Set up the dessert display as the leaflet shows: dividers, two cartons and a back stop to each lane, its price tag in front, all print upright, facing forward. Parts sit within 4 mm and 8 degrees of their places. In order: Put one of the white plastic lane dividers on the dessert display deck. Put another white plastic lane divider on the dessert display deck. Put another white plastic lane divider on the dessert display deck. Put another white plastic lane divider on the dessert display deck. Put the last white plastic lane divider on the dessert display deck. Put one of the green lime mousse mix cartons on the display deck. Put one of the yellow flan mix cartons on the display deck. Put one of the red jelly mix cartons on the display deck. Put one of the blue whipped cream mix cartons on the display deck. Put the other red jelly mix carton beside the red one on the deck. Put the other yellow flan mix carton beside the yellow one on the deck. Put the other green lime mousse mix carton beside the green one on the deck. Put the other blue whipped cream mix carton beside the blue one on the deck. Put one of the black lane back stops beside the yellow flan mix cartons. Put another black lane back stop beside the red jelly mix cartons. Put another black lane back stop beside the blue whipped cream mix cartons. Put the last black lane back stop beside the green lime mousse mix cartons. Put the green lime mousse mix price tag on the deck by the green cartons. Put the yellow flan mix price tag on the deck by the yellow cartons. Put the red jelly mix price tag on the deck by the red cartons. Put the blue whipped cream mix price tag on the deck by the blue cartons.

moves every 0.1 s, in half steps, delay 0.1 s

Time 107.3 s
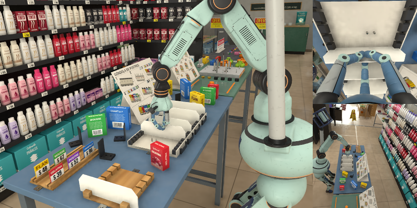C521 R502627510499600504446496584000t500494645i505503645m490506646e560499511

R500500500
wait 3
Rt500514492i481489487m520489487
Rt500505497i493496496m507496496
Rt500499500i501500500m499500500
R500502500t500497500i502502500m497501500
Rt500496500i504503500m496502500
Rt500492500i507505500m494504500
Ri507505500m494504500
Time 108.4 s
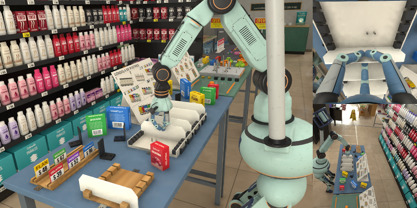C521 R502627510499600504446496584008t500489646i509505646m487507646e560499511

Rt500494500m499501500
R500496500i503502501
R500480500
R498460499t500497501i503502501m499501501
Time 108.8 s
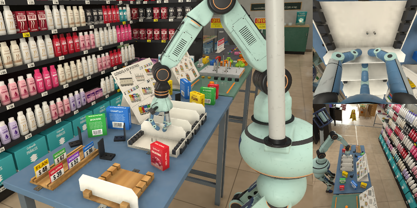C521 R503626511499600504446496584020t500482646i515509646m484509646e561498511

R495448490m498501500
R492446477m498501500
R484460453t500499500
R473476431
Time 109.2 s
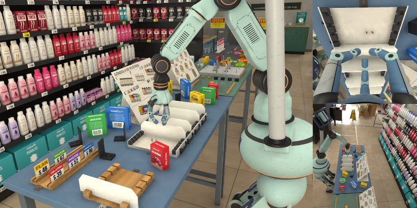C521 R502617508499600503446496584024t500480647i517510647m483510647e565495510

R471488420
R471490420498498499500
R471490422
R472492423
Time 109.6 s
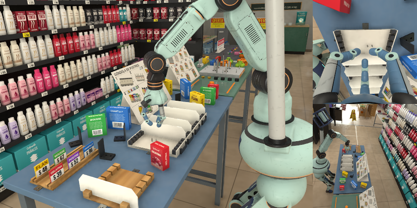C521 R495613492499600504445497584025t500480647i517510647m482510647e563496504

R472492423498500499500
R472492424
R476492435497500501500
R483494450497500501500
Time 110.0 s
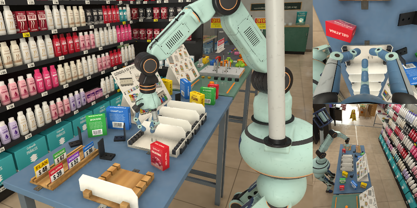C521 R489610474500600503445497583025t500479647i518510647m482510647e557501496

R491496475
hold
hold
hold
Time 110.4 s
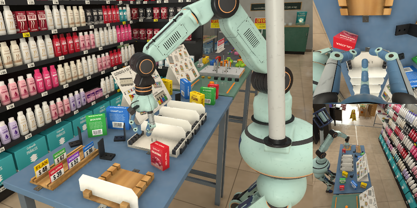C521 R487610469499600502445498584025t500479647i517511647m482510647e556502494

hold
B501505500
B503512500
B504520500
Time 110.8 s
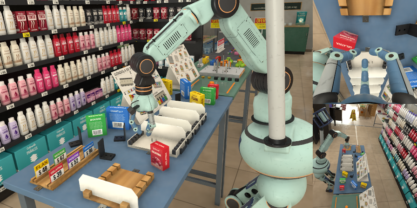C521 R487609469499600502445498584025t500479647i517511647m482510647e556502494

B506527500
R499502497 B507530500
R499502497 B506529500
B505526500
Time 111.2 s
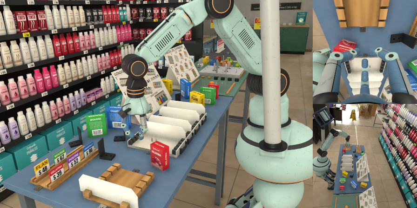C521 R478610460499600502445498584025t500479647i518510647m482510647e546502484

B504521500
B503513500
hold
hold
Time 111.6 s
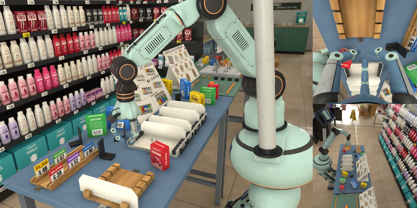C521 R472610453499600502445498584025t500479647i518510647m482510647e541502479

hold
hold
hold
hold
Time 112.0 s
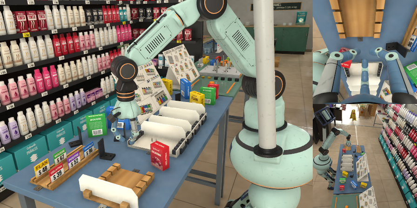C521 R472610454499600502445498584025t500479647i517510647m482510647e542502480

hold
R495492485
R488488465
R474498434
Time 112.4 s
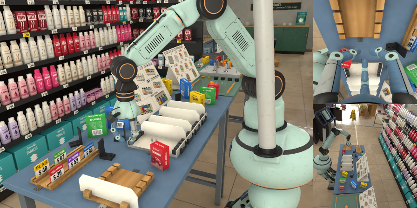C521 R472609452499600502445498584025t500479647i517511647m482510647e541503478

R466510407498500499500
R460518390
R460520390
R463522393
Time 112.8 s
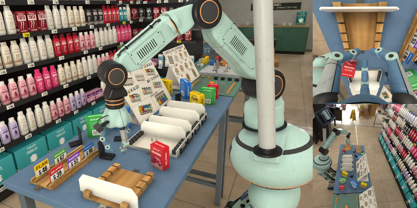C521 R464611432500600501445499584025t500479647i517511647m482510647e533514466

R466524405497500501500
R475526432
R486526460
R494514483
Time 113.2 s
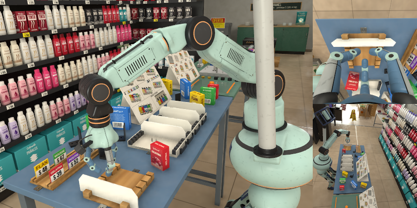C521 R457616414500600501445499584025t500479647i517511647m482510647e527526456

R497504497
hold
hold
R503520499
